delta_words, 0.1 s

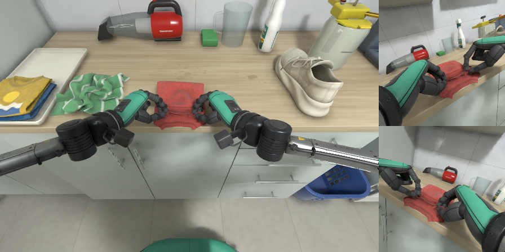R 25 385 336, -53 78 34, -18 -50 85, 0, tips 16 43 122, 23 56 124, 6 55 124, -10 43 56, -22 42 51. L -78 383 337, 54 77 34, -17 49 -85, 0, tips 17 -45 122, 23 -57 125, 6 -53 123, -10 -43 56, -22 -42 51. Base. Head 0 46. Camera 1294, 0 80 61, 100 0 0

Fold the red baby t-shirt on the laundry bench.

R near 2 tipaway 0t500503499i500498499m500498499r500500500l500500500 L near 2t500488495i498510496m500505497r500500500l501501501
